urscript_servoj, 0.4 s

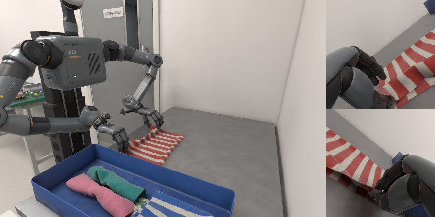R joints 15 52 -80 121 -41 -73 102, 414 -88 830, 41 1 -91, 91 1 41, 0, tips 17 46 121, 24 56 124, 6 55 124, -13 52 121. L joints 57 62 -123 122 -36 -83 135, 435 155 836, 50 0 -86, -86 -1 -50, 29, tips 17 -24 123, 26 -70 125, 6 -70 124, -15 -70 121. Torso joints 690. Base. Camera 920 -625 1260, -46 83 -32, 87 48 0
servoj([0.2658, 0.9042, -1.4000, 2.1115, -0.7227, -1.2741, 1.7773]) # right
rq_move(255) # right
set_thumb([0.017, 0.046, 0.121]) # right
set_index([0.024, 0.056, 0.124]) # right
set_middle([0.006, 0.055, 0.124]) # right
set_ring([-0.013, 0.052, 0.121]) # right
servoj([0.9883, 1.0838, -2.1505, 2.1299, -0.6268, -1.4449, 2.3592]) # left
rq_move(178) # left
set_thumb([0.017, -0.024, 0.123]) # left
set_index([0.026, -0.070, 0.125]) # left
set_middle([0.006, -0.070, 0.124]) # left
set_ring([-0.015, -0.070, 0.121]) # left
set_torso([0.690])
set_base([0.000, 0.000, 0.0000])

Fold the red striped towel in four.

servoj([0.2654, 0.9036, -1.4004, 2.1092, -0.7240, -1.2732, 1.7791]) # right
set_thumb([0.019, 0.057, 0.115]) # right
set_index([0.023, 0.045, 0.120]) # right
set_middle([0.006, 0.052, 0.122]) # right
servoj([0.9825, 1.0821, -2.1762, 2.1477, -0.6449, -1.4762, 2.3658]) # left
rq_move(177) # left
set_index([0.025, -0.070, 0.125]) # left
set_ring([-0.014, -0.070, 0.121]) # left
